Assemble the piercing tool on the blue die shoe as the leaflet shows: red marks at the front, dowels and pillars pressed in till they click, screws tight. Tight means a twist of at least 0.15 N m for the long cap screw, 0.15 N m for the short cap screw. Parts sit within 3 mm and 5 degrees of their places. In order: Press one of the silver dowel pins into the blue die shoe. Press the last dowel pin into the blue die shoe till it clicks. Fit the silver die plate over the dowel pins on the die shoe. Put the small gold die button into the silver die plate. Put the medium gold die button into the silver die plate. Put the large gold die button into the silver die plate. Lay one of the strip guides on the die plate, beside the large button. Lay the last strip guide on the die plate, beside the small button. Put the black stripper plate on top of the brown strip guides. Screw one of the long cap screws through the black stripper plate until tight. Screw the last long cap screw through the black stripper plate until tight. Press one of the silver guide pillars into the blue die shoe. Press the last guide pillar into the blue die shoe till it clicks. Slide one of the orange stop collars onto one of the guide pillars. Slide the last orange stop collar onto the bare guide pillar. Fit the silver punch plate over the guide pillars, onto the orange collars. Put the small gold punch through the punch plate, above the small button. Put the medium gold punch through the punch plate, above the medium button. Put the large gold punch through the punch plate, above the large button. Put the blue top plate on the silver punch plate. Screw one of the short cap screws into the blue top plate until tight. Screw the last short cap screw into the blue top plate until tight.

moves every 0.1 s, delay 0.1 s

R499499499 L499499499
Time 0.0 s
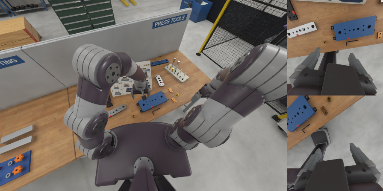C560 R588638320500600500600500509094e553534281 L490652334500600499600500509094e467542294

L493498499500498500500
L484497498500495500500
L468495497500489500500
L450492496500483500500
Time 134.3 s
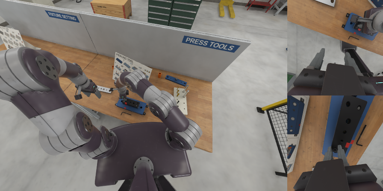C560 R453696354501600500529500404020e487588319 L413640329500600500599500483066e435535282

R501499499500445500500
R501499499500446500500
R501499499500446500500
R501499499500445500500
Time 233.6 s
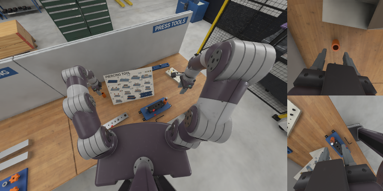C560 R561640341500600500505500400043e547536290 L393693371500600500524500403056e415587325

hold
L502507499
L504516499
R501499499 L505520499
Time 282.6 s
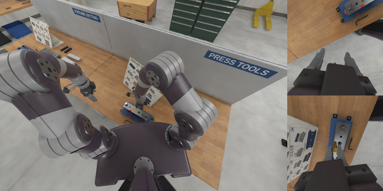C560 R490671321501600501479501402017e510550298 L413640329500600500537500407066e435536282

R495501496
hold
R501500499
hold
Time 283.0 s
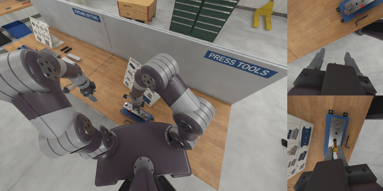C560 R485672318500600500480500402017e507551297 L413640329500600500537500407066e435536282

hold
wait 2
R502499499
hold
hold
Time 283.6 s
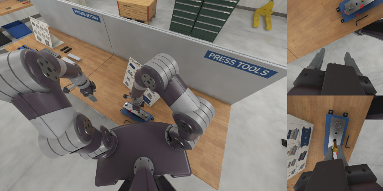C560 R486672318500600500480500402017e507551297 L413640329500600500537500407066e435536282

hold
R502505498
R502510498
R502511499
R501511500
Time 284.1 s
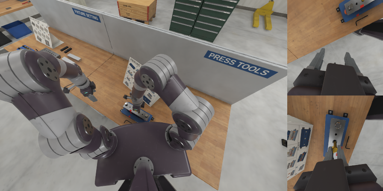C560 R486674318500600500480500402017e506553299 L413640329500600500537500407066e435536282

R501515499
R501521499
R501523499
R501521499
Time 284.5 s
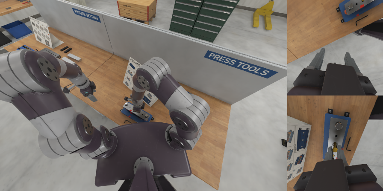C560 R486681318500600500480500402017e503558302 L413640329500600500537500407066e435536282

R502516499
R502510499
R502504498
hold
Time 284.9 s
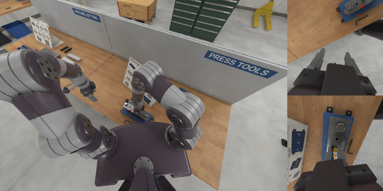C560 R486689318500600500480500402017e500564305 L413640329500600500537500407066e435536282

hold
hold
R502499498500500500510
hold
hold
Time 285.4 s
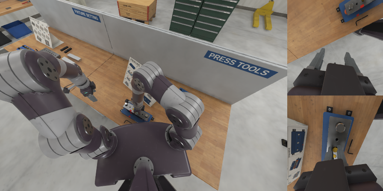C560 R486689318500600500480500402027e500564305 L413640329500600500537500407066e435536282

hold
R501498500500500500519
R502493500
R505489502500499500500
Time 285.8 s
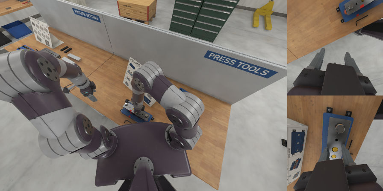C560 R486689318500600500480500402046e500564305 L413640329500600500537500407066e435536282

R517491507500496500500
R531495514501493500500
R546498522500489500500
R556499527500486500500
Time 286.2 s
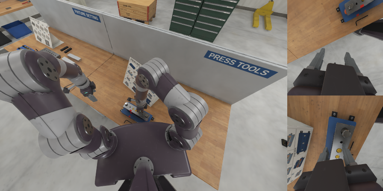C560 R493686321500600500485500401046e506561307 L413640329500600500537500407066e435536282

R561499529500485499500
R562499529501485499500
R562500529501485499500
R562500530501485499500
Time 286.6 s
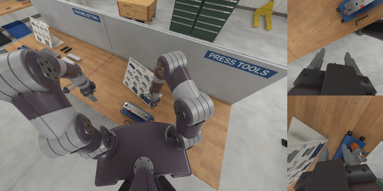C560 R517685333499600500506500400046e523560316 L413640329500600500537500407066e435536282

R562501529500485498500
R562503528500485498500
R562506527501485498500
R562509526501485498500
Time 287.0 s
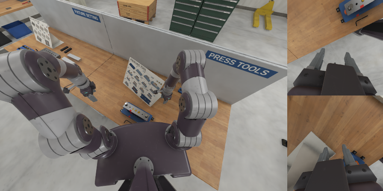C560 R542686346499600499528500404046e542563322 L413640329500600500537500407066e435536282

R563511525501485499500
R562512523500486499500
R563513524501486498500
R562514524501485498500
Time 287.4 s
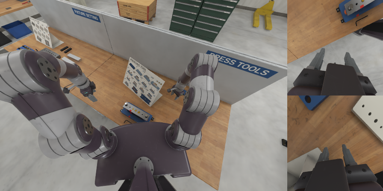C560 R568691357498600499548500412046e560571326 L413640329500600500537500407066e435536282

R561514523501485498500
R561513523501486498500
R558512522500486499500
R553512520500487499500
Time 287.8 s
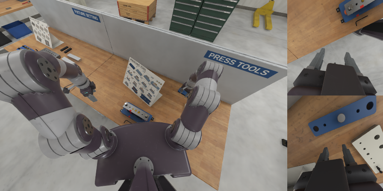C560 R594697367499600500566500425046e574585328 L413640329500600500537500407066e434536281

R542509516501490498500
R530506512501493498500
R516503507
R506501502501499499500
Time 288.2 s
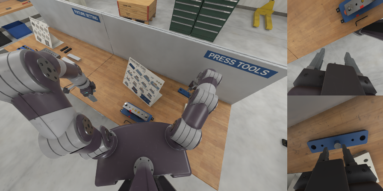C560 R612701374499600499576500435046e583599329 L413640329500600500537500407066e434536281

hold
hold
hold
hold
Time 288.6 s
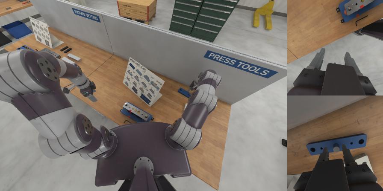C560 R614702375500600500577500436046e584601329 L413640329500600500537500407066e434536281

hold
R498498500
hold
hold
hold
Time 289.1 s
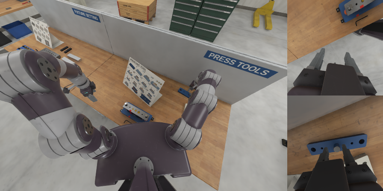C560 R613702375500600500577500436046e583601329 L413640329500600500537500407066e434536281

R498503494
R497508490
R498513492
R498515496
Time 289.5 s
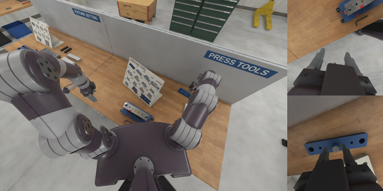C560 R613704373500600500577500436046e583601329 L413640329500600500537500407066e434536281

R499514498
R500511499
R500506499
hold
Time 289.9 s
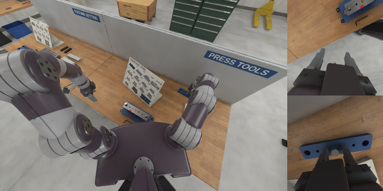C560 R613710372500600500577500436046e584606329 L413640329500600500537500407066e434536281

R499499499
R499499499500500500460
R499499499500500500460
R499499499500500500463
hold
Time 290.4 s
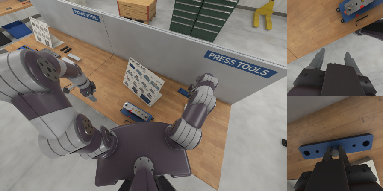C560 R613711372500600500577500436025e584606329 L413640329500600500537500407066e434536281

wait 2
R498491498
R495483494
R484474484
R472468471500499500500
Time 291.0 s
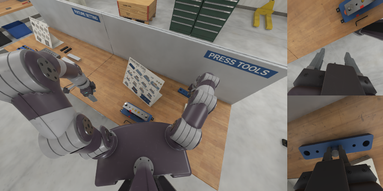C560 R611708371500600500577500436025e583603328 L412640329500600500537500407066e434536281

R462464461500498500500
R457463456499498500500
R455464454499498501500
R456465455499498501500
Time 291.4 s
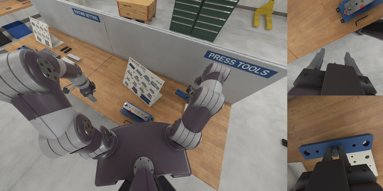C560 R597696357501600501578500438025e577580323 L412640329500600500537500407066e434536281

R456465455499498501500
R455466456499498501500
R451467458499498501500
R447470463499498500500
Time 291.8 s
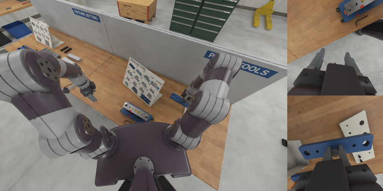C560 R579682338500600501580500440025e566560313 L413640329500600500537500407066e434536281

R440477474499498500500
R434485485499497501500
R431491496
R431496503500497501500
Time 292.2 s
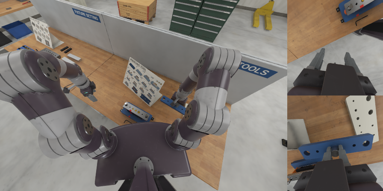C560 R554673327501600500582499442025e549549305 L413640329500600500537500407066e434536282

R430497506500497501500
R430497506500497502500
R430497505501497502500
R430497506501497501500
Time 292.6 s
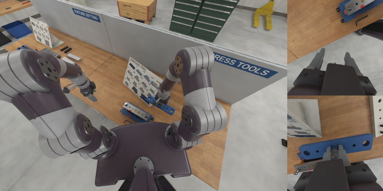C560 R525673329501600499583499445025e530549305 L413640329500600500537500407066e435536282

R433497506500498501500
R437497506500498502500
R450497505
R464496503501499501500
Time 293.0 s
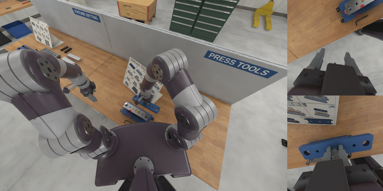C560 R497673332501600499585499448025e514553305 L413640329500600500537500407066e435536282

R480496501501499501500
R491496501
hold
R500497500
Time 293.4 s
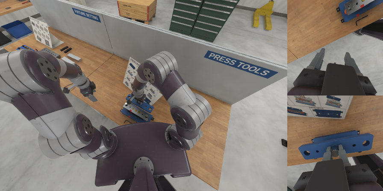C560 R487673333500600500586500449025e509555305 L413640329500600500537500407066e435536282

hold
hold
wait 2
R502497499
R503497499
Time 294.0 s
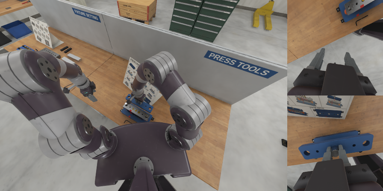C560 R486673333500600500586500449025e509555305 L413640329500600500537500407066e435536282

hold
hold
hold
R496497491
R491498482
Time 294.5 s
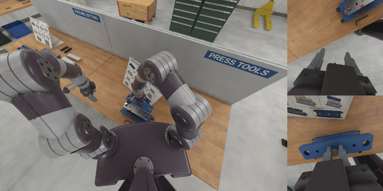C560 R487673333500600500586500449025e509555305 L413640329500600500537500407066e435536282

R486498475
R485499474
R489502480
R494506488
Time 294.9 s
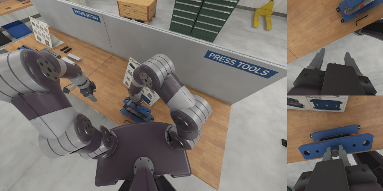C560 R482673324500600501586500448025e505554300 L413640329500600500537500407066e435536282

R498508495
R501509498
R501511499
R501515498
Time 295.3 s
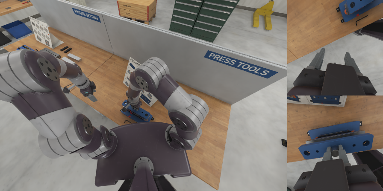C560 R480678321500600500586500449025e502557300 L413640329500600500537500407066e435536282

R501513498
R501508499
R501502499
hold
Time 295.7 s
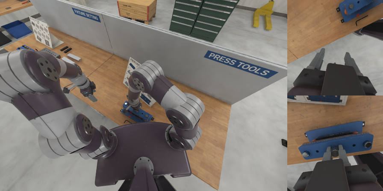C560 R480684321501600500586500448025e500562303 L413640329500600500537500407066e435536281

hold
R501498498
R501500499500500500510
hold
hold
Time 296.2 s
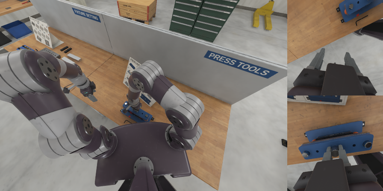C560 R480684321500600500586500449025e499562303 L413640329500600500537500407066e435536282

R501499499
R502498499
R502492499
R501484499
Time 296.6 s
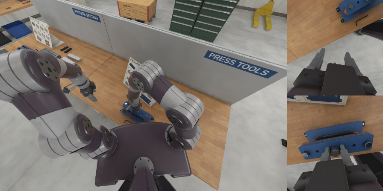C560 R480684321500600500586500449035e500562303 L413640329500600500537500407066e435536282

R501476498
R501471498
R501474499
R501480500
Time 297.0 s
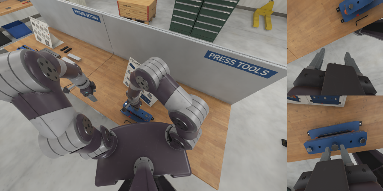C560 R480675321500600500586500449035e503555300 L413640329500600500537500407066e435536282

R501488499
R501495499
hold
hold
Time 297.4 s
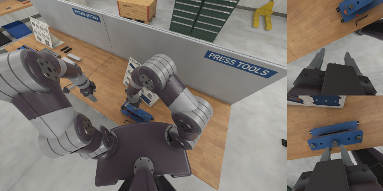C560 R480669321500600500586500449035e506552297 L413640329500600500537500407066e435536282

B497502498
B489509492
B479519483
B469528474
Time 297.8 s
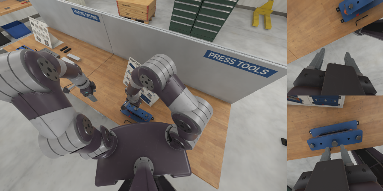C560 R479670321500600499586500449035e505552296 L412640328500600500537500407066e434536280

B461535468
B457539464
B456540463
B457538464
